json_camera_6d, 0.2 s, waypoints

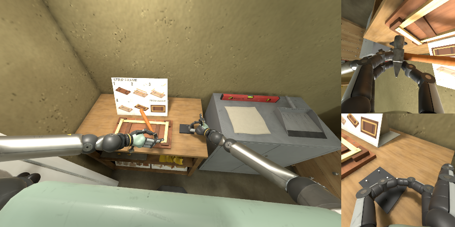R 159 77 852, -48 -29 83, 80 -53 28, 0, tips 0 -9 129, 23 95 135, 0 4 130, -23 103 128. L -95 129 655, 68 2 73, -57 -62 54, 14, tips 0 14 144, 23 -18 146, 0 -18 145, -23 -53 153. Base. Head 5 52. Camera 765, 0 -62 -79
{"right": {"position": [0.159, 0.077, 0.852], "rotation": [-0.352, -0.799, -0.488, 0.801, -0.526, 0.284], "gripper": 0.000, "thumb": [0.000, -0.009, 0.129], "index": [0.023, 0.095, 0.135], "middle": [0.000, 0.004, 0.130], "ring": [-0.023, 0.103, 0.128]}, "left": {"position": [-0.095, 0.129, 0.655], "rotation": [-0.468, 0.784, 0.407, -0.567, -0.620, 0.543], "gripper": 0.014, "thumb": [0.000, 0.014, 0.144], "index": [0.023, -0.018, 0.146], "middle": [0.000, -0.018, 0.145], "ring": [-0.023, -0.053, 0.153]}, "base": [0.000, 0.000, 0.000], "head": [0.081, 0.901]}

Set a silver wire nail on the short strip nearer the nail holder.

{"right": {"position": [0.142, 0.082, 0.838], "rotation": [-0.325, -0.808, -0.491, 0.823, -0.498, 0.274], "gripper": 0.000, "thumb": [0.000, -0.003, 0.124], "index": [0.023, 0.096, 0.135], "middle": [0.000, -0.007, 0.123], "ring": [-0.023, 0.103, 0.128]}, "left": {"position": [-0.095, 0.129, 0.654], "rotation": [-0.468, 0.783, 0.409, -0.567, -0.621, 0.541], "gripper": 0.000, "thumb": [0.000, -0.006, 0.134], "index": [0.023, -0.004, 0.140], "middle": [0.000, -0.003, 0.140], "ring": [-0.023, -0.052, 0.153]}, "base": [0.000, 0.000, 0.000], "head": [0.082, 0.901]}
